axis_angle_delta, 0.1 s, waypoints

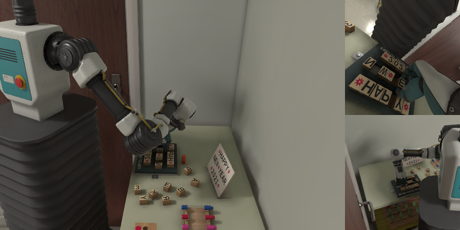R 274 -337 852, 0 1 -100, -43 90 0, 17, tips 14 25 124, 15 70 125, 6 45 63, -10 43 56, -22 42 51. Base. Camera -671 -852 1583, 80 39 -46, 45 -89 2

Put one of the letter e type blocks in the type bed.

position: 0.0 -0.2 1.6; rotation: 0.78 -0.38 -0.50 0.1; gripper: 1.9; thumb: 0.0 -0.3 0.0; index: 0.0 0.0 0.0; middle: 0.0 -0.1 0.4; ring: 0.0 -0.1 0.1; little: 0.0 -0.1 0.2
base: 0.0 0.0 0.1
